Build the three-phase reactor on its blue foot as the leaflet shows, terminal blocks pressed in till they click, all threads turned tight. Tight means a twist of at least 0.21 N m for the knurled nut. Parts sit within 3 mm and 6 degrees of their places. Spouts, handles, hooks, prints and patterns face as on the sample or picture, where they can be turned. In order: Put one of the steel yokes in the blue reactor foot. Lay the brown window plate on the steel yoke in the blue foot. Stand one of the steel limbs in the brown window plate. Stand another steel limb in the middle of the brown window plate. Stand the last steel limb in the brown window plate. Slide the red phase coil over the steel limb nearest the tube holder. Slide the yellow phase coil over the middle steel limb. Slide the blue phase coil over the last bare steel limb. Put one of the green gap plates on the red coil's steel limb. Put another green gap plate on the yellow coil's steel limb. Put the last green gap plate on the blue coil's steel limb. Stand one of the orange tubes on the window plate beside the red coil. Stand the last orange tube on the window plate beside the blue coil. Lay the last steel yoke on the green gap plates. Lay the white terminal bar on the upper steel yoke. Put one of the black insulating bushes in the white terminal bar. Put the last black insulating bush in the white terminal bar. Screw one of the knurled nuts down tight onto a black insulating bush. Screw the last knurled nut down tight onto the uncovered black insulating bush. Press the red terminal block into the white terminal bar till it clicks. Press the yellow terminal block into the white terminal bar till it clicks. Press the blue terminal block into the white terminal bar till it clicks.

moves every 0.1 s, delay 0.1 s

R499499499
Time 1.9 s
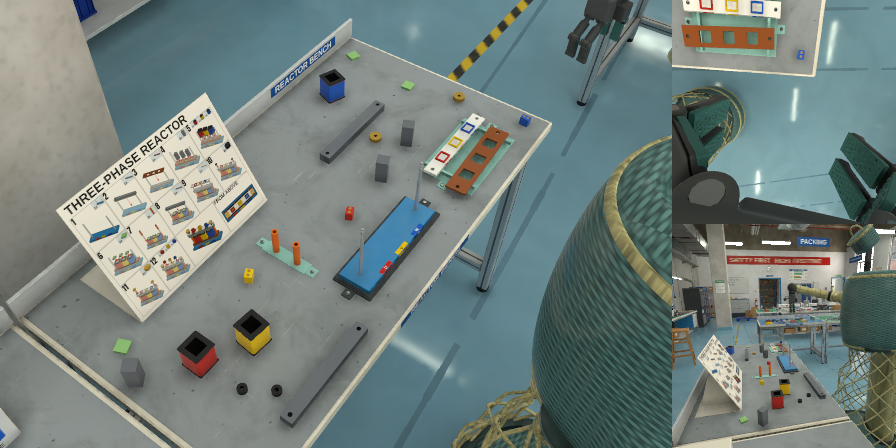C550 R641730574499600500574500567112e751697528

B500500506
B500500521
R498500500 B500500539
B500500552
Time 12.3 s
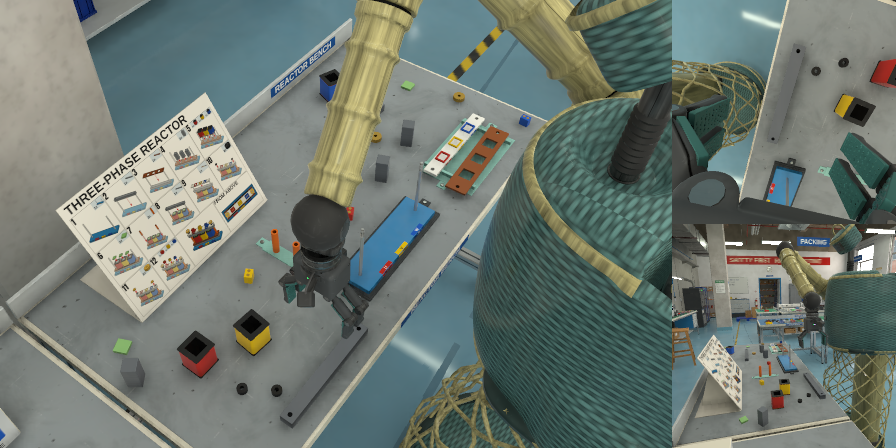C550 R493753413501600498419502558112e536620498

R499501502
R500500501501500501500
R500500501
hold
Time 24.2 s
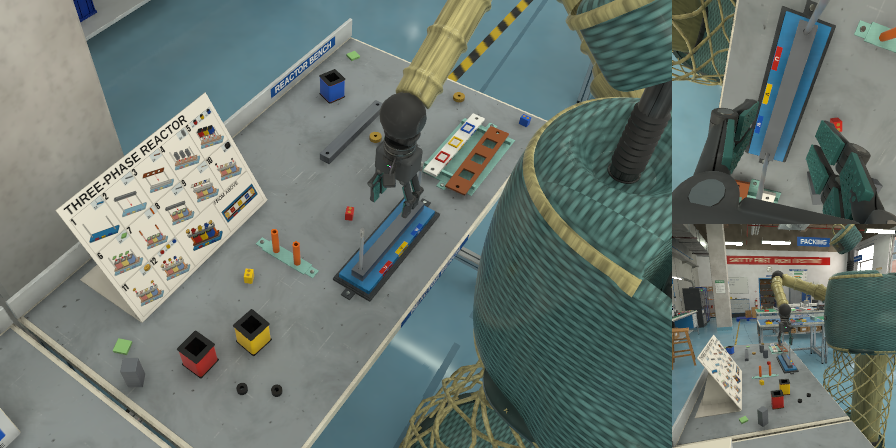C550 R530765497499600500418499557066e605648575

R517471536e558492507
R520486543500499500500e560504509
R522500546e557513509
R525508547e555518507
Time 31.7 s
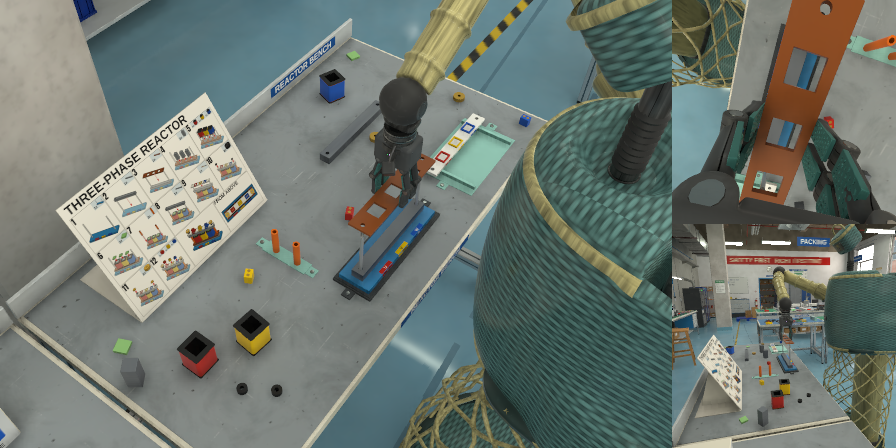C550 R528760493499600500418499558054e599644572

R500505500
R499505500
R499504500
R500504499
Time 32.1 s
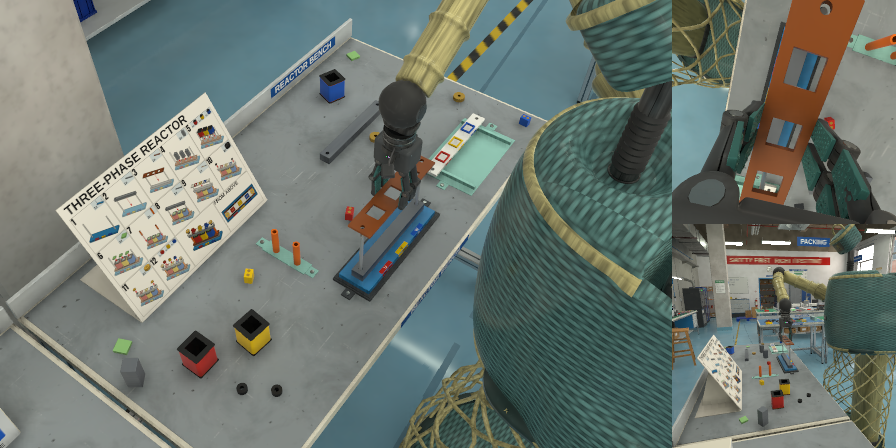C550 R528762493499600500418499558054e597645572

R500505499
R500505500
R500505500
R500505500e499507503
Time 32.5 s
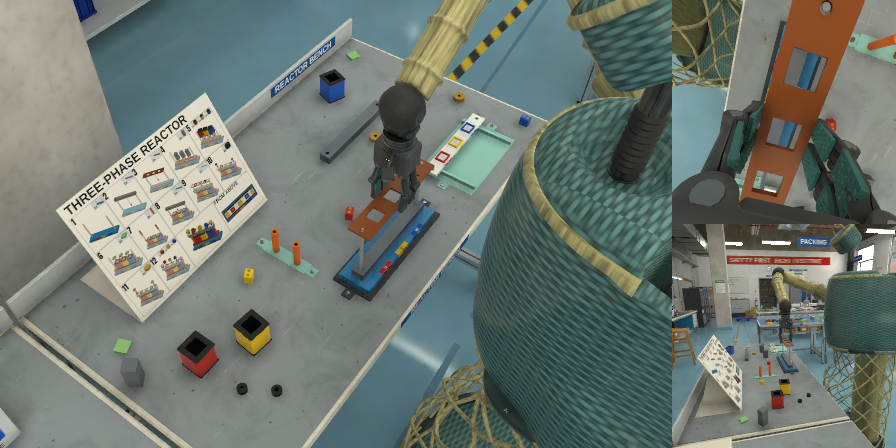C550 R528765493499600500418499558054e596646572

R500505500e499507503
R500505500
R500504499
R500504499
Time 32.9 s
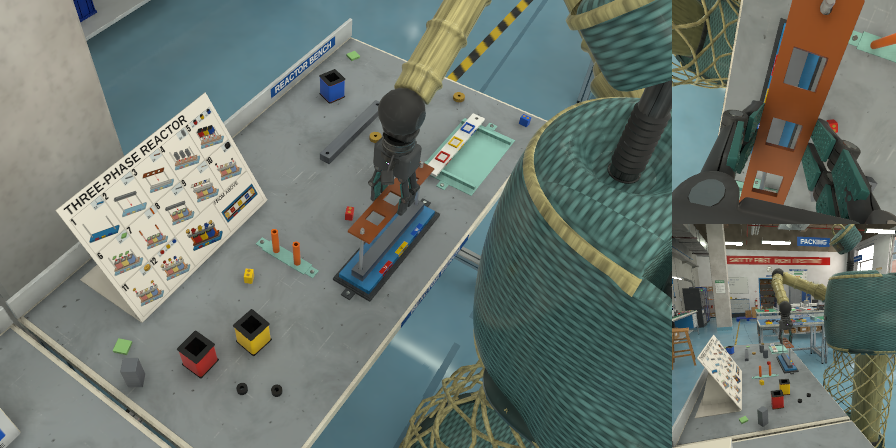C550 R528767493499600500418499558054e596649573

R500505500
R500505500
R500503499
R500501499
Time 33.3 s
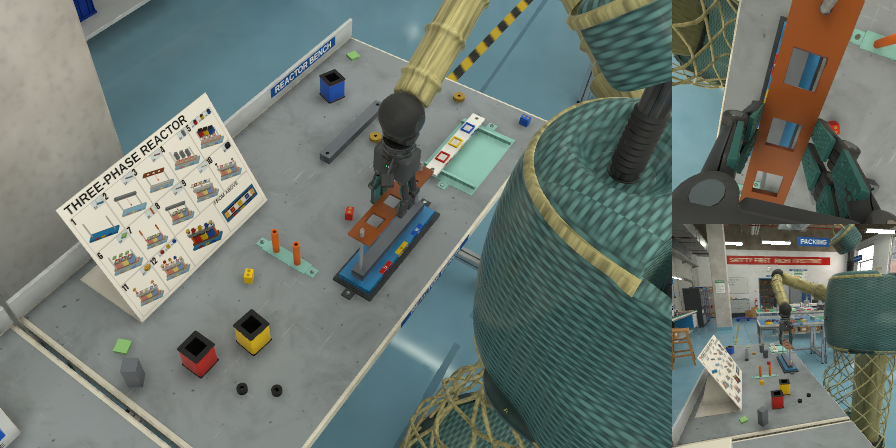C550 R528769493499600500418499558054e594650573

hold
hold
R500508500
R500518500
R499527500e488519503
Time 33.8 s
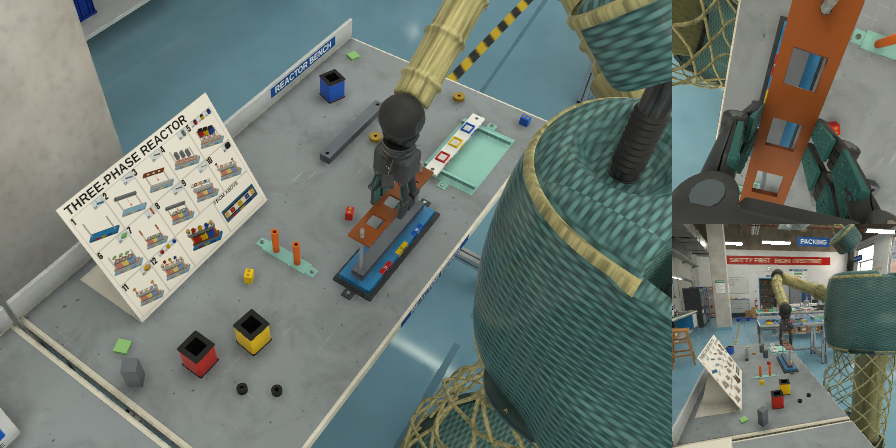C550 R528772493499600500418500558054e592652573

R499532500e486524504
R500534500e485524503
R501533500e486523502
R500530499e488522502
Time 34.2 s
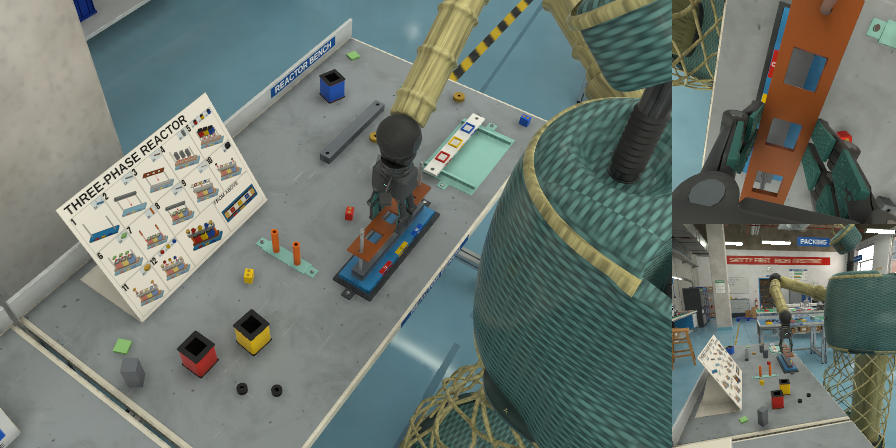C550 R528786493499600500418499558054e586662574

R500525499
R500517500
R500510500
hold
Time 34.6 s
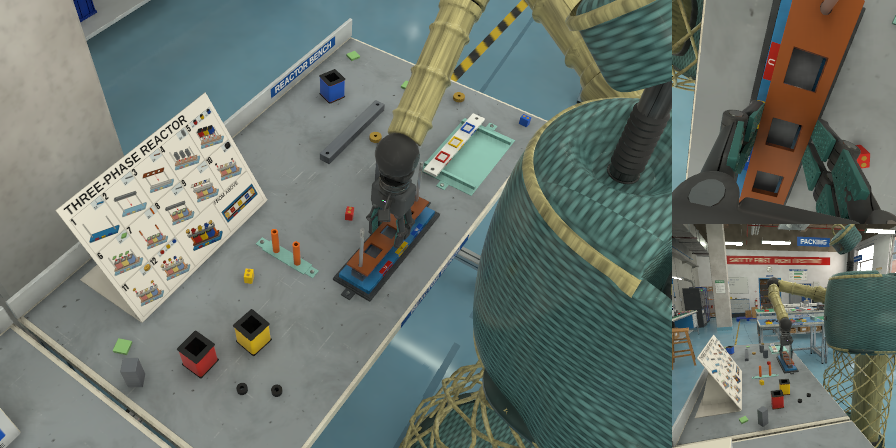C550 R528795493499600500418500558054e583668574

hold
R500500499
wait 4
R501500500
hold
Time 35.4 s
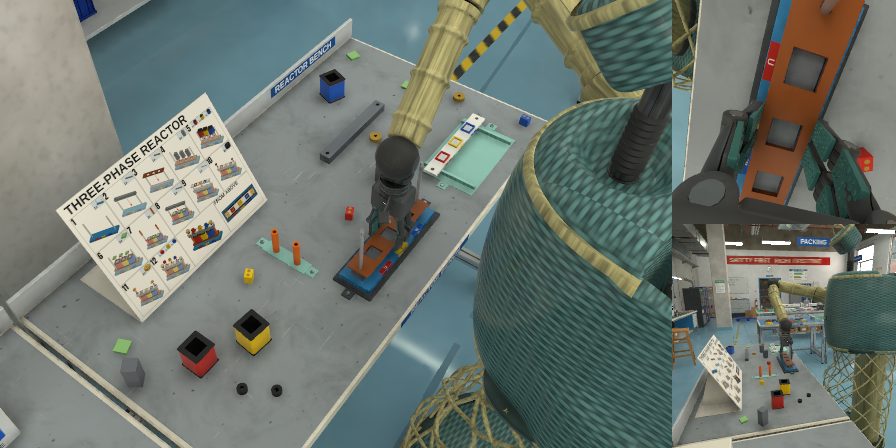C550 R528796493499600500418499558054e582668574

hold
hold
R500501500500500500512
hold
hold
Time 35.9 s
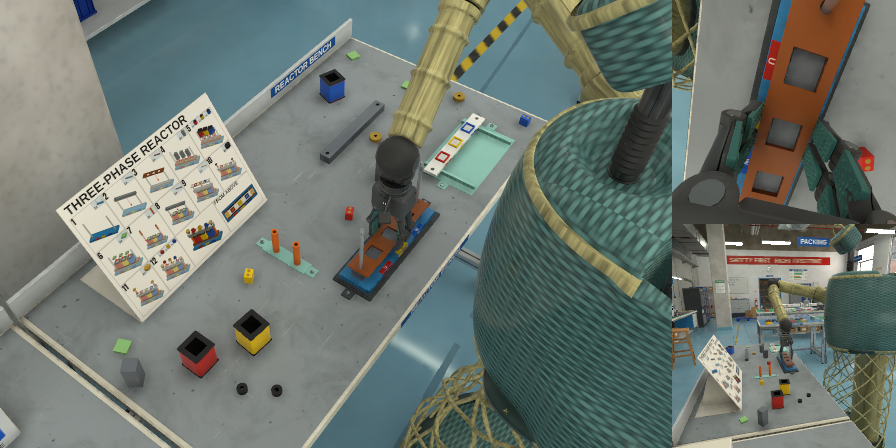C550 R528796493499600500418499558066e583668575

hold
R499494500500499500500
R499484501500498500500e507489500
R496477511500497500500e516483502
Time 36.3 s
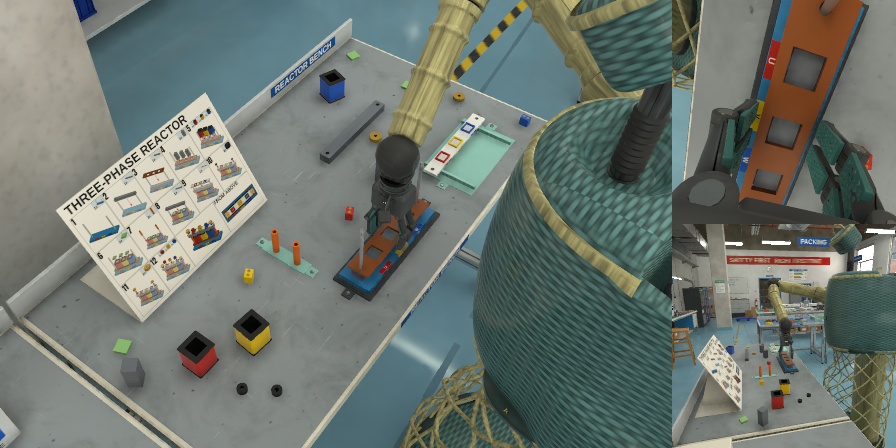C550 R528793493499600500417499556066e584666574

R491476526500494500500e525481504
R487480540500491500500e531484506
R486487546500491499500e530492507
R488492548500491499490e530495508
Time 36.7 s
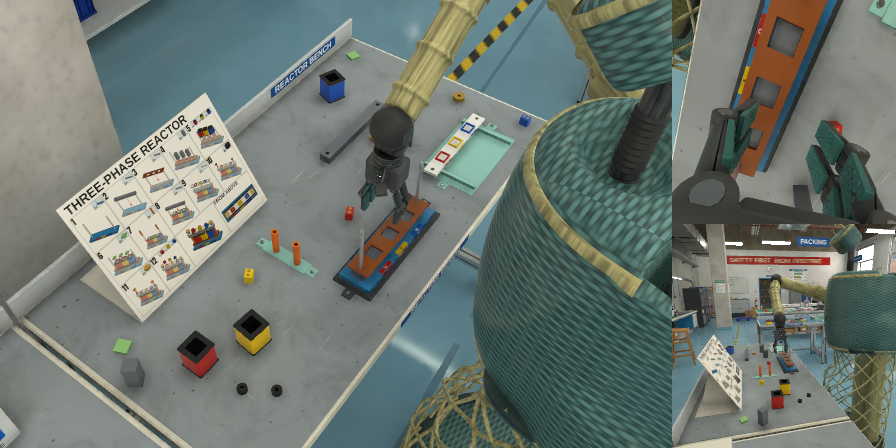C550 R523785508500600499412500547066e596660577

R492493550500491500500e531498507
R498493550501491500500e535499509
R505493550501491500500
R509494549501491500500
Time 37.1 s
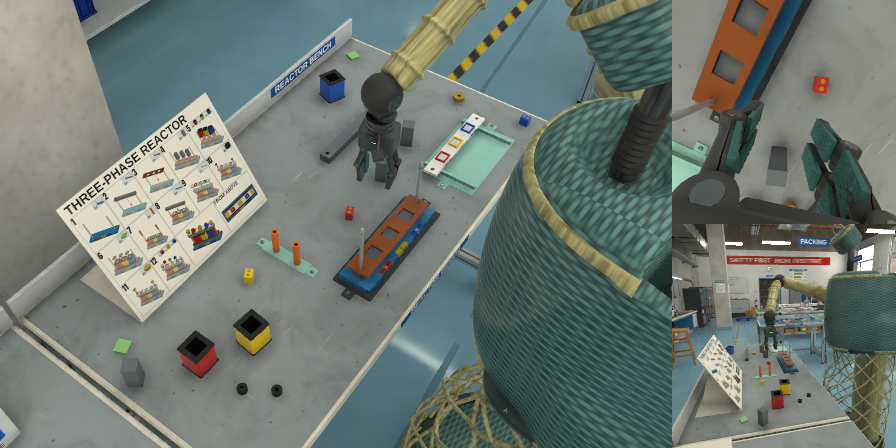C550 R522782530500600499406500534056e611659580

R511496548501491500500e536504506
R510503538500492500500
R506511523500495500500
R502511509501498500500
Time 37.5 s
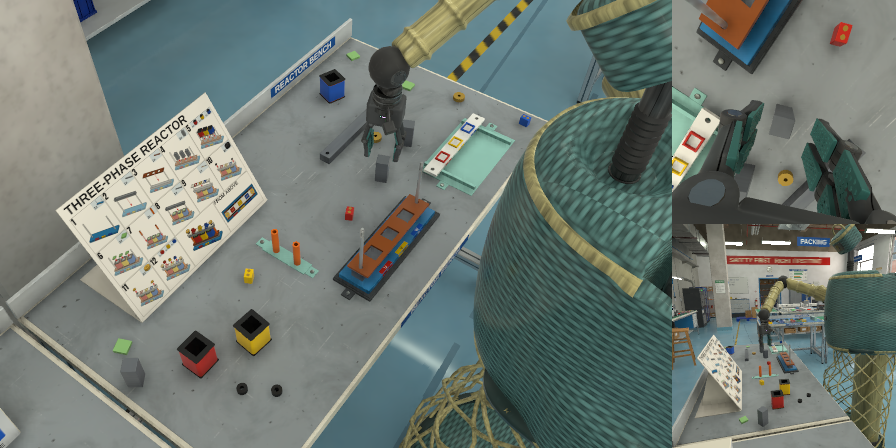C550 R526783547500600499403500523056e622662582

R500506502
hold
hold
hold
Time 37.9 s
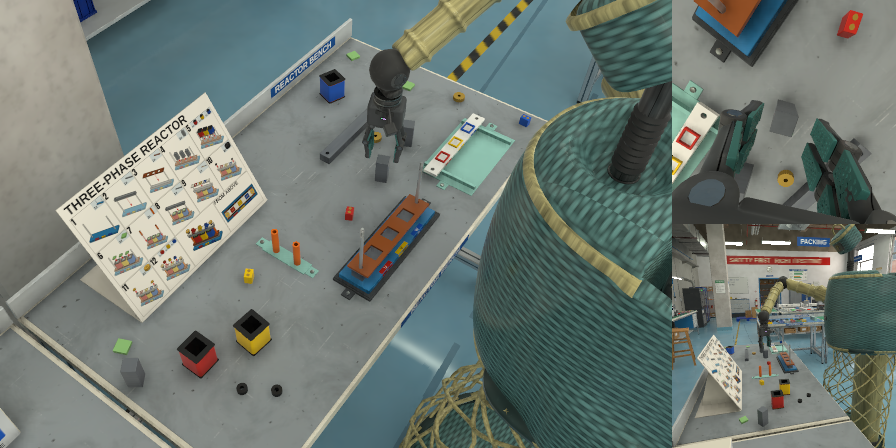C550 R526784547500600500403500523056e622662583

R499506500
R499512499500499500500
R499517499
R500518499e493512502
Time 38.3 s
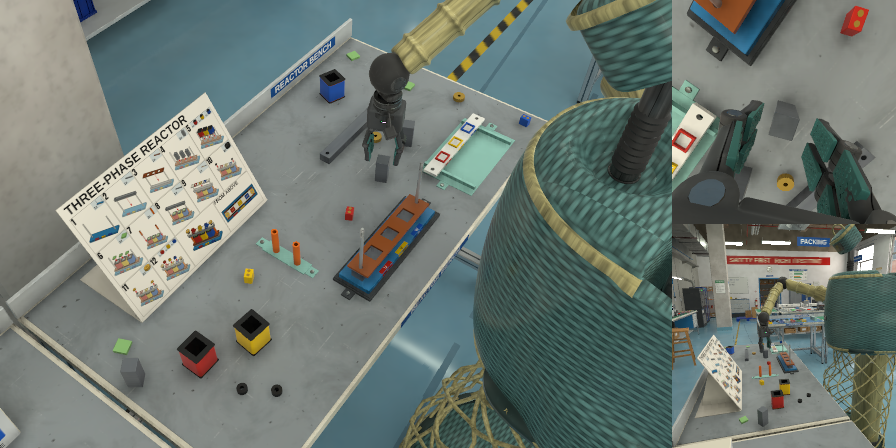C550 R526789547500600500403500522056e620664583

R500516499e497511503
R500511500
hold
R500501499
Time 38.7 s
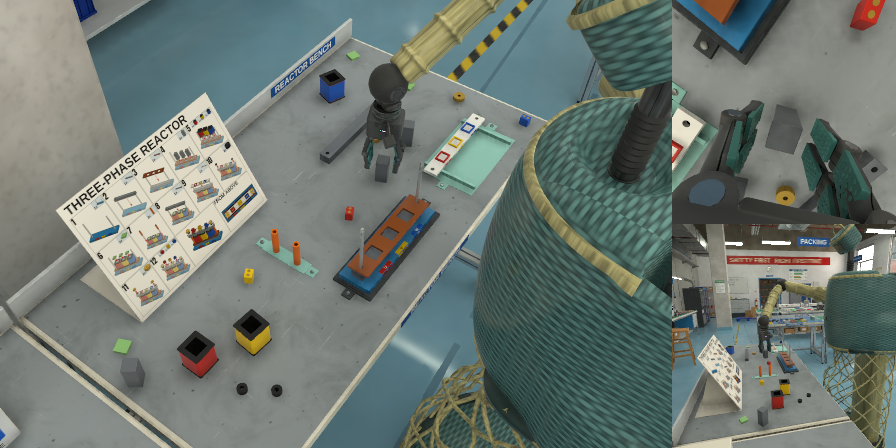C550 R526794547500600500403500522056e618668584

R500499499500500500460
hold
hold
R499500500
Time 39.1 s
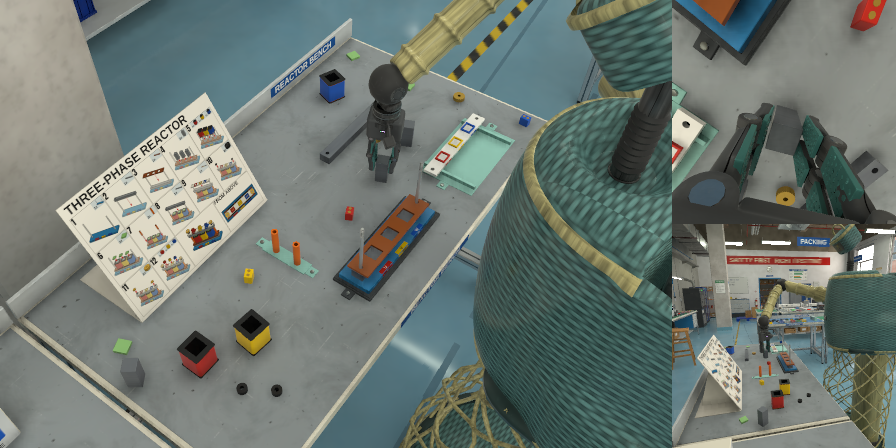C550 R526794547500600500403500522030e618667584

hold
hold
hold
R500490499500501500500
R499480495500502500500
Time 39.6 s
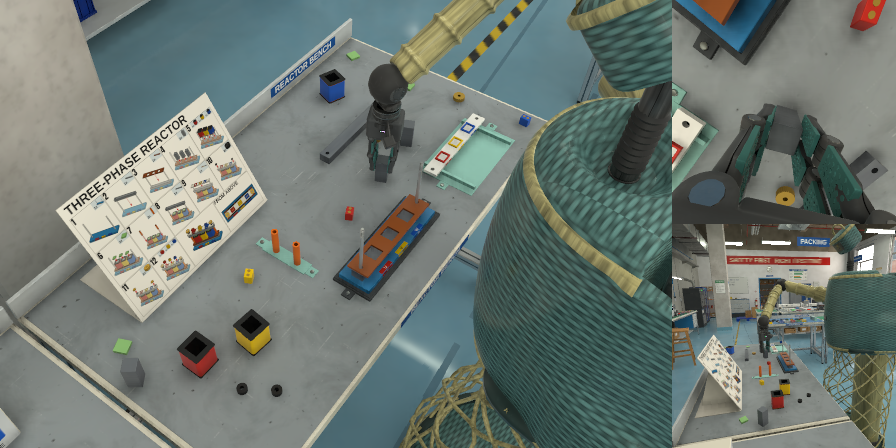C550 R526793547500600500403500523030e618667583

R498474482500505501500e501486496
R496473467501508500500e492486495
R495478458501509500500
R495486454500509500500
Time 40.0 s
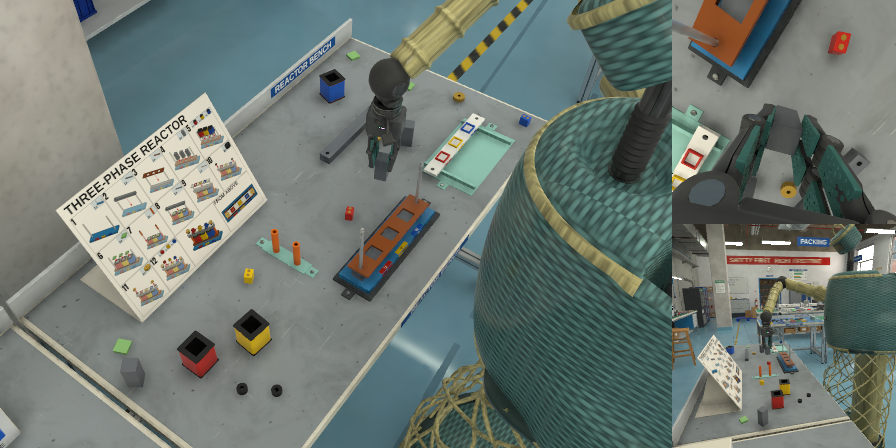C550 R525783535499600501405499533030e615660581

R496489452499510500500
R498489453499510500500e474492492
R504488454499509500500e480492493
R513488457499509500500e486492493
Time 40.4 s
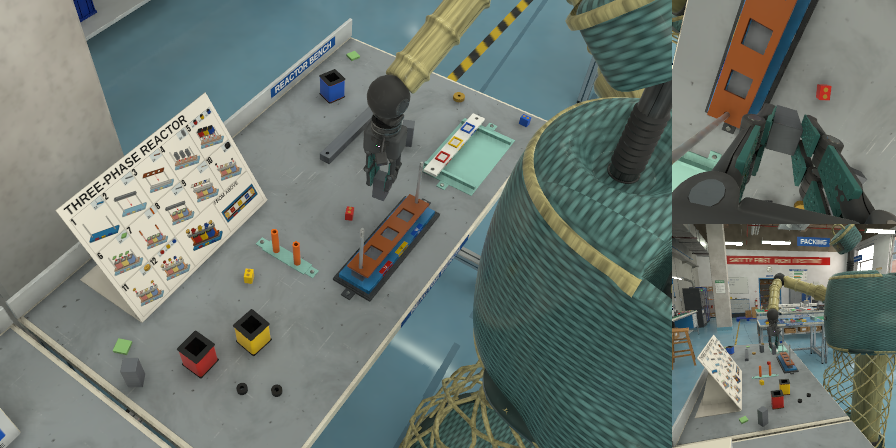C550 R525779515499600500411499546030e604656578

R527491471500509500500e504493498
R536495485500509500500e520497503
R528503495499506500500
R515511499499503499500
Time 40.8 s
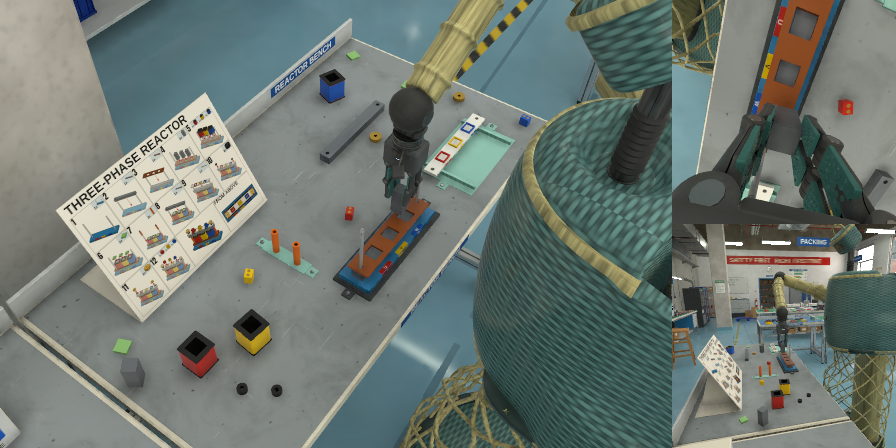C550 R537777507498600500417499556030e608654578

R504509500
hold
R500498499
hold
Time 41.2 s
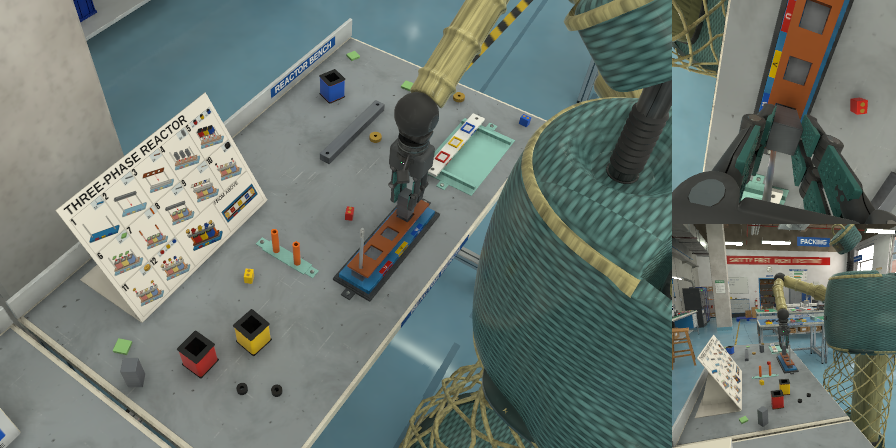C550 R538780506500600500418500557030e608656579

hold
R499501500
R500503499
R501504499
